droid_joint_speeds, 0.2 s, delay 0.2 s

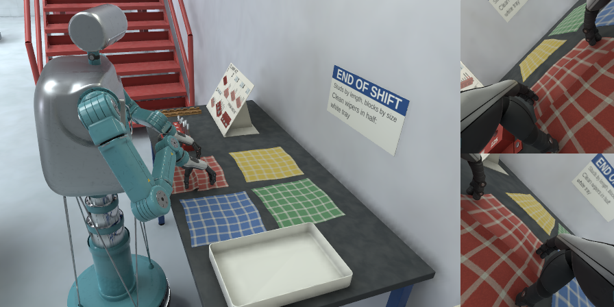R joints 26 29 -64 124 -7 -91 68, 380 -91 19, 6 0 -100, 100 -2 6, 85, tips 15 -4 124, 21 97 125, 5 96 126. L joints 24 35 -62 127 -4 -87 67, 375 119 19, 6 0 -100, -100 1 -6, 85, tips 15 3 124, 21 -97 125, 4 -97 125. Torso joints 337. Base. Camera 105 -1269 834, 28 83 -49, 95 -31 2

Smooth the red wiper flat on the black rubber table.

[-0.02, 0.00, -0.01, -0.01, -0.03, 0.01, 0.01, 0.11, 0.000, 0.000, 0.000, 0.000, 0.000, 0.000, 0.000, 0.000, 0.000, -0.03, 0.01, -0.01, -0.02, -0.03, 0.04, 0.02, 0.11, 0.000, 0.000, 0.000, 0.000, 0.000, 0.000, 0.000, 0.000, 0.000, 0.000, 0.000, 0.000, 0.00]
